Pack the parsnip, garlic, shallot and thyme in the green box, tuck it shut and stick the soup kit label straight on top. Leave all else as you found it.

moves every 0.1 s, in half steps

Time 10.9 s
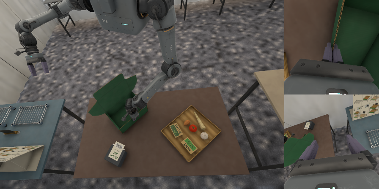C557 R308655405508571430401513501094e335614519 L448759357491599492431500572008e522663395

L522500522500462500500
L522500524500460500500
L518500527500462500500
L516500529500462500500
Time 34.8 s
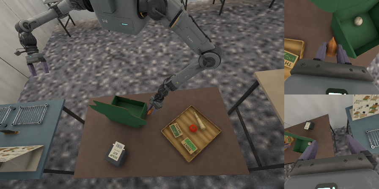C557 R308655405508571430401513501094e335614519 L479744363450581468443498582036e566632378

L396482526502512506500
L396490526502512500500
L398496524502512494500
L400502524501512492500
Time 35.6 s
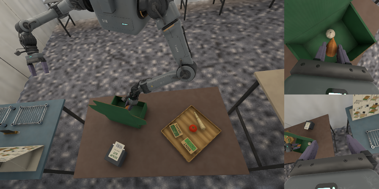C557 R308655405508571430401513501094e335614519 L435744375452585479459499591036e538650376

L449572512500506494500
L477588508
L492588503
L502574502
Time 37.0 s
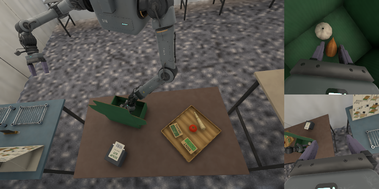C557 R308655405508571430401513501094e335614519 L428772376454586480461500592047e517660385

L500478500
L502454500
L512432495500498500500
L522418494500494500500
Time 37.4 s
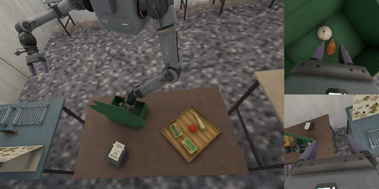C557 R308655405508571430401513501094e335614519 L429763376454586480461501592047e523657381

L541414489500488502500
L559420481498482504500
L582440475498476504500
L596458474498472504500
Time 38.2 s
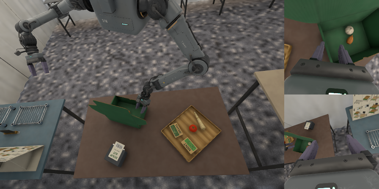C557 R308655405509571430401513501094e335614519 L464742366459583462431499572047e557641379

L610498471498470504500
L610500473498468502500
L610504475500468500500
L611508477500470500500
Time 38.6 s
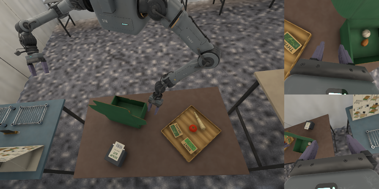C557 R308655405508571430401513501094e335614519 L488742360468582453416497554047e568633382

L613512477500470500500
L611514481502470500500
L609516481502472498500
L611518481502472498500
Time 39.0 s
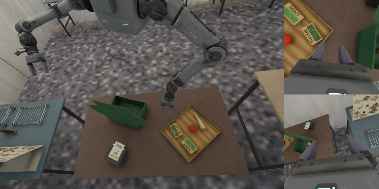C557 R308655405508571430401513501094e335614519 L513745355479583448406497534047e574626384

L611522485502470498500
L611520485502470498500
L611520483502472498500
L613520483504472498500
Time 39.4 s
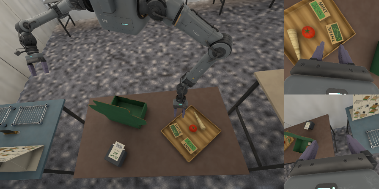C557 R308655405508571430401513501094e335614519 L537749351492584446401498512047e577622385

L609520485504472498500
L609518485502472496500
L605518488502472498500
L599518488504474498500
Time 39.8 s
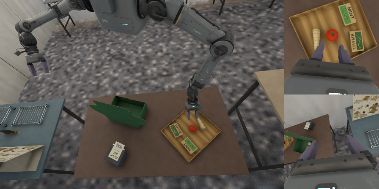C557 R308655405508571430401513501094e335614519 L561754348504585447400499491047e579621386

L579514490504480498500
L556510492502484498500
L528506498
hold
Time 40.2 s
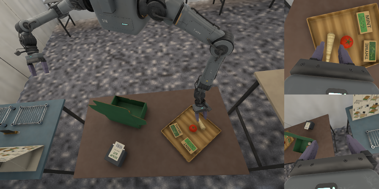C557 R308655405508571430401513501094e335614519 L574756346511586450402500479047e579621387

hold
hold
L502520496498498500506e488520499
L503542492498498500495
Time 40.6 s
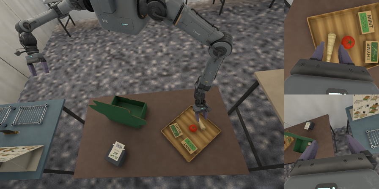C557 R308655405508571430401513501094e335614519 L575759345512585449402500478047e578623387

L501556490498498500500
L503558490498498498500
L501550490498500498495
L501536490500500500495
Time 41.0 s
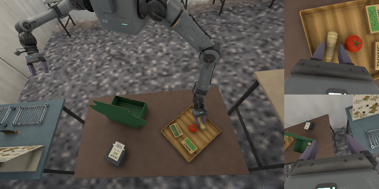C557 R308655405508571430401513501094e335614519 L575771343512585448402500478042e570635390

L504518496500500500495
L502504498500500500495
L500500502500500500495
L498498500500500500495
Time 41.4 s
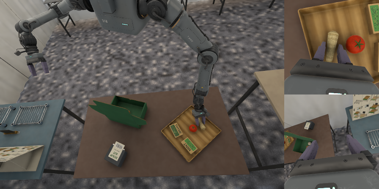C557 R308655405508571430401513501094e335614519 L575772343512585448403500478037e568638390

L500500500500500500495
L502500500500500500495
L500500500500500500495
hold
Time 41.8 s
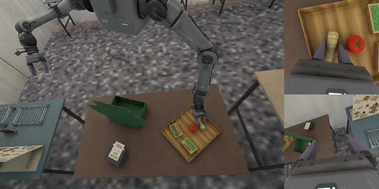C557 R308655405508571430401513501094e335614519 L575772343512585448403500478035e568638390

L500500500500500500495
L500500500500500500495
hold
hold
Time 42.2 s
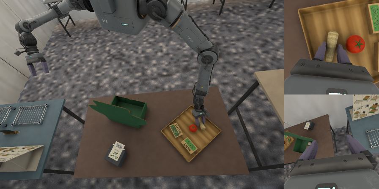C557 R308655405508571430401513501094e335614519 L575772343512585448403500478032e568638390

hold
L500500500500500500495
hold
L500500500500500500495
hold
L500500500500500500495
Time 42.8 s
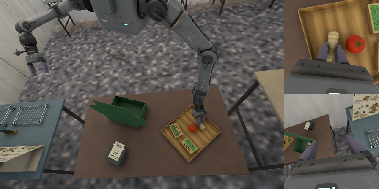C557 R308655405508571430401513501094e335614519 L575772343512585448402500478028e568638390

L500488500
L498470502
L490448503500502500500
L475430508500506500500
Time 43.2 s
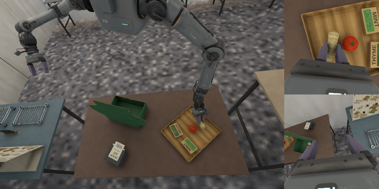C557 R308655405508571430401513501094e335614519 L573764343512585448402501479028e573631389

L449432510500512500500
L419448513502520502500
L397470514502524502500
L391484515502526502500
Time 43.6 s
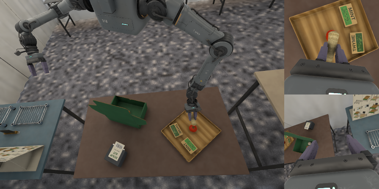C557 R308655405508571430401513501094e335614519 L555754346504585448400500494028e578621385

L391490517502528504500
L391490517500528504500
L391490517500526502500
L389490519502526502500
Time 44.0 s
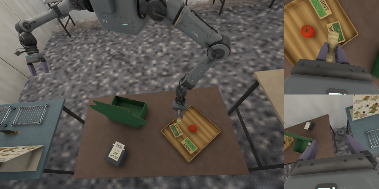C557 R308655405508571430401513501094e335614519 L531751351492586450401499514028e576624384

L389488517500526504500
L391486519498524506500
L391484521499524508500e479522490
L391482521499524508500
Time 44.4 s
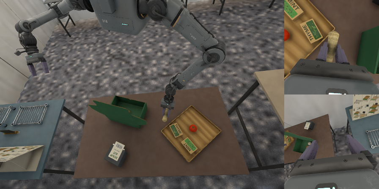C557 R308655405508571430401513501094e335614519 L507748355478585452406494533028e572629383

L391478519499524508500
L391478523499524508500
L393478523497522510500
L392478525497522510500
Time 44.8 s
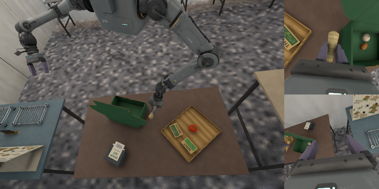C557 R308655405508571430401513501094e335614519 L483743360465582456413489549028e566634382

L392480527497522508500
L394484527496524504500
L394488529496524502500
L394492531498524500500
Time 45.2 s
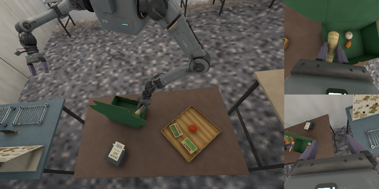C557 R308655405508571430401513501094e335614519 L459740366455580461424488564028e557642381

L394496531498524498500
L396498530498526496500
L396502532497526492500
L396504530495526490500
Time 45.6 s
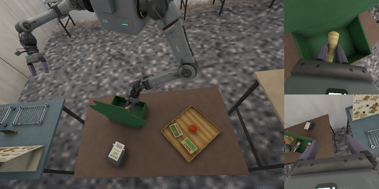C557 R308655405508571430401513501094e335614519 L436741374451581468437493578028e543651380

L396508532495526490500
L400514532497526490500
L414534529497522490500
L433560521497516492500
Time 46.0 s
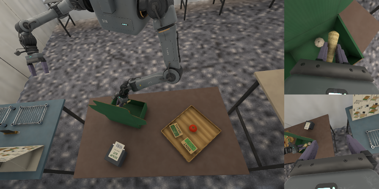C557 R308655405508571430401513501094e335614519 L416747380452584474452500588028e523657380

L459580515500510496500
L483590507500506498500
L498584502
L502566500
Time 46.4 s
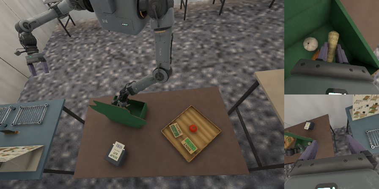C557 R308655405508571430401513501094e335614519 L412765382453585476455501589028e509661386

L502548498
L502536500
L502524502500500500511
hold
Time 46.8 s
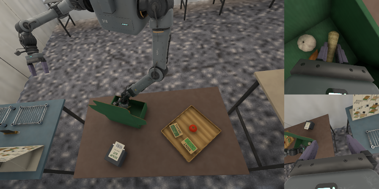C557 R308655405508571430401513501094e335614519 L412772382453585476455501589028e503662390

hold
hold
hold
hold
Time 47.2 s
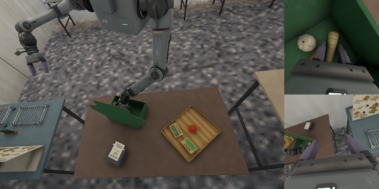C557 R308655405508571430401513501094e335614519 L412772382453585476455501589039e503662390

hold
hold
hold
L500480500
L502456498500498500500
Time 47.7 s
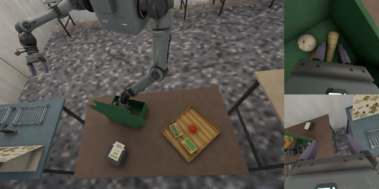C557 R308655405508571430401513501094e335614519 L412770382453585476455501589039e504662389

L509432493500496500500
L519418492500494502500
L537414483500486502500
L556420473500478502540
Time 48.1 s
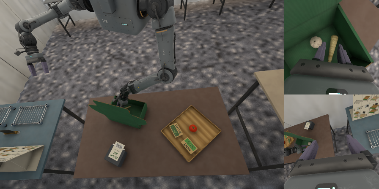C557 R308655405508571430401513501094e335614519 L417754380454584473450500587039e518659382

L576438466502472504540
L591458461502466504540
L599476456500462504540
L599486454500462506540
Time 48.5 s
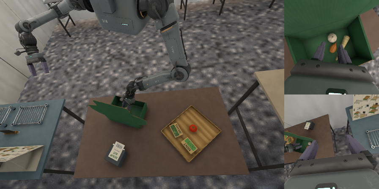C557 R308655405509571430401513501094e335614519 L435743371459584463431498572050e536653380

L601494456500462504540
L603496456500462502530
L601500460500462502500
L603504458500462502500
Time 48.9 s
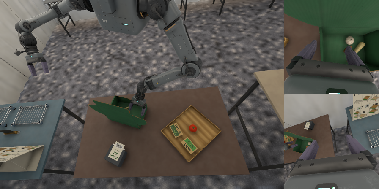C557 R308655405508571430401513501094e335614519 L458742361469583454413495549094e549648381

L603508460500462500500
L603512460500462500500
L603516460498462498500
L605518459498462498500
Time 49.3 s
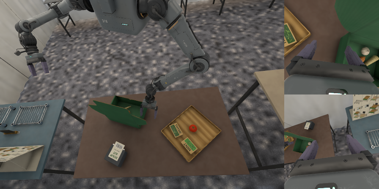C557 R308655405508571430401513501094e335614519 L480744352484583446403495522094e558643383

L603522462500462498500
L605526463500464496500
L601528464500464494500
L602528466500462494500
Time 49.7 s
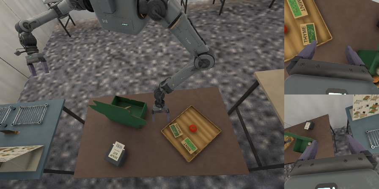C557 R308655405508571430401513501094e335614519 L503750344501583444400498494094e563640385

L600526466500464496500
L594524468500466496500
L574518476500474496500
L549514484500482498500
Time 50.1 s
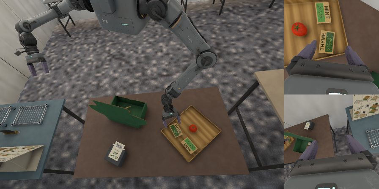C557 R308655405508571430401513501094e335614519 L523755337517582446405500470094e565639388

L525508492500490500500
L508502497
hold
hold
